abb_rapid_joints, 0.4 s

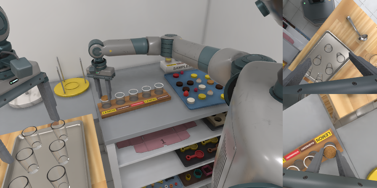R joints 81 48 -79 84 -96 94 -59, 676 -362 85, 0 0 -100, 100 9 0, 41. L joints 108 30 -82 103 -71 103 -104, 551 113 315, 0 0 -100, 0 100 0, 128. Torso joints 693. Base. Camera 182 308 637, 33 -76 -56, -93 -37 -4
T_ROB_R: MoveAbsJ [81.4,47.5,-79.2,84.4,-96.3,93.7,-59.0], vmax, fine, tool0;
T_ROB_R: g_MoveTo 41.0;
T_ROB_L: MoveAbsJ [107.8,29.6,-81.7,102.7,-70.9,102.7,-103.6], vmax, fine, tool0;
T_ROB_L: g_MoveTo 128.0;
Set_torso [692.8];
Set_base [0.0,0.0,0.0];

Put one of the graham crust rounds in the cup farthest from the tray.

T_ROB_R: MoveAbsJ [81.5,47.5,-79.2,84.4,-96.4,93.9,-59.0], vmax, fine, tool0;
T_ROB_R: g_MoveTo 54.0;
